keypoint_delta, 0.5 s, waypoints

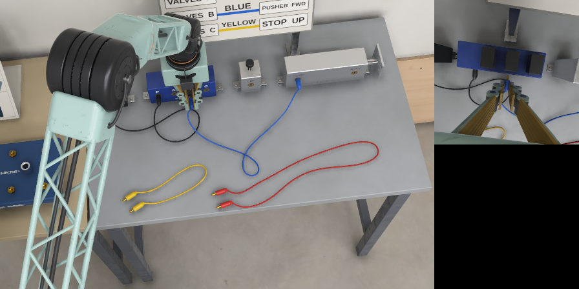R -142 1514 849, 0 100 0, 99 0 11, 12. Camera 2426, -4 90 42, 100 4 0

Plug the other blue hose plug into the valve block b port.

R499499515513500500489500498
